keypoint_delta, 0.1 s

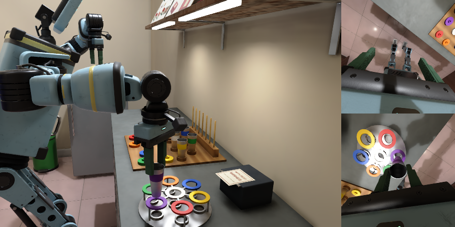R -34 301 607, 0 100 0, -55 0 -84, 40. L -391 92 1392, 0 100 0, 57 0 -82, 110. Base. Camera 456, 0 26 97, 100 -1 0

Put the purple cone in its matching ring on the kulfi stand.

R501512501494500491505500508 L500500500 B500500500
